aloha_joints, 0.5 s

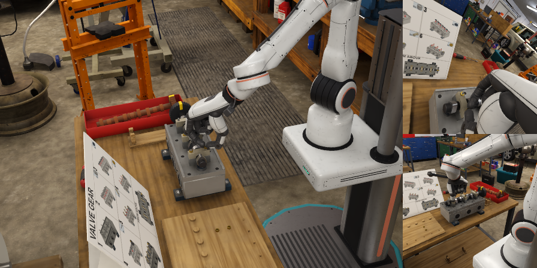R joints -25 -8 126 -60 62 74, 513 85 155, 1 1 -100, 75 -67 0, 0, tips 25 54 155, 27 79 158, 9 64 90, -14 61 80, -31 59 73. Torso joints 472. Base. Camera 758 1172 958, -17 -81 -56, -97 24 -5
[-0.431, -0.135, 2.206, -1.048, 1.081, 1.299, 0.00, 0.025, 0.054, 0.155, 0.027, 0.079, 0.158, 0.009, 0.064, 0.090, -0.014, 0.061, 0.080, -0.031, 0.059, 0.073, 0.472, 0.000, 0.000, 0.000]

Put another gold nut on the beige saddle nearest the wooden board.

[-0.464, 0.219, 1.806, -1.107, 1.851, 1.715, 0.00, 0.027, 0.063, 0.151, 0.028, 0.070, 0.153, 0.009, 0.064, 0.090, -0.014, 0.061, 0.080, -0.031, 0.059, 0.072, 0.472, 0.000, 0.000, 0.000]
